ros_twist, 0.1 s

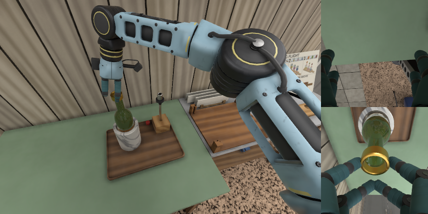R 524 91 329, 2 25 -97, -100 -7 -4, 33, tips 18 -24 130, 19 26 132, -19 5 125, -19 -5 125. L 347 451 339, 0 0 -100, 0 -100 0, 112, tips 19 66 131, 19 -66 131, -19 -66 131, -19 66 131. Base. Head -10 44. Camera 134 -12 616, 71 -13 -69, -18 -98 0

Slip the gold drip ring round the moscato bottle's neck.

right_twist: {linear: {x: 0.001, y: 0.004, z: -0.127}, angular: {x: 0.00, y: 0.00, z: 0.00}}
right_gripper: {position: 0.019}
right_thumb: {thumb_x: 0.000, thumb_y: 0.000, thumb_z: 0.000}
right_index: {index_x: 0.000, index_y: 0.000, index_z: 0.000}
right_middle: {middle_x: 0.000, middle_y: 0.000, middle_z: 0.000}
right_ring: {ring_x: 0.000, ring_y: 0.000, ring_z: 0.000}
left_twist: {linear: {x: -0.001, y: -0.003, z: 0.002}, angular: {x: 0.00, y: 0.00, z: 0.00}}
left_gripper: {position: 0.112}
left_thumb: {thumb_x: 0.000, thumb_y: 0.000, thumb_z: 0.000}
left_index: {index_x: 0.000, index_y: 0.000, index_z: 0.000}
left_middle: {middle_x: 0.000, middle_y: 0.000, middle_z: 0.000}
left_ring: {ring_x: 0.000, ring_y: 0.000, ring_z: 0.000}
cmd_vel: {linear: {x: 0.000, y: 0.000}, angular: {z: 0.00}}
head: {pan: 0.00, tilt: 0.00}
